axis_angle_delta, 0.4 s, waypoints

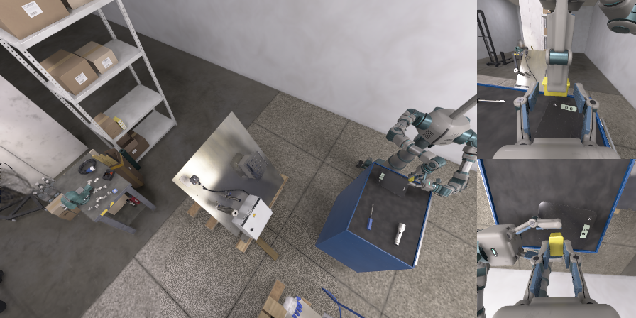R 544 -69 422, 0 0 -100, 13 -99 0, 24. L 544 -69 392, 15 -99 0, -99 -15 1, 62. Base. Camera 1740 -709 1854, -39 -30 -87, -56 83 -4

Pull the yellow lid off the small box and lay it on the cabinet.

right position: 0.0 0.0 0.0; gripper: 1.4
left position: 0.1 0.1 0.0; rotation: -0.10 0.07 -0.99 0.3; gripper: 6.1
